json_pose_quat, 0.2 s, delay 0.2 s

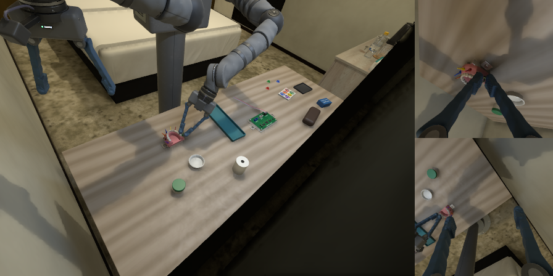R 442 -503 306, 0 0 -100, -43 -90 0, 124. L 487 -219 45, 6 -54 -84, 82 50 -27, 6. Camera 896 -530 609, -45 49 -75, 60 79 16
{"right": {"position": [0.442, -0.503, 0.306], "rotation": [0.000, 0.975, -0.223, 0.000], "gripper": 0.124}, "left": {"position": [0.487, -0.219, 0.045], "rotation": [0.156, 0.437, 0.853, -0.238], "gripper": 0.006}}

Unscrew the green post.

{"left": {"rotation": [0.157, 0.437, 0.853, -0.238], "gripper": 0.000}}
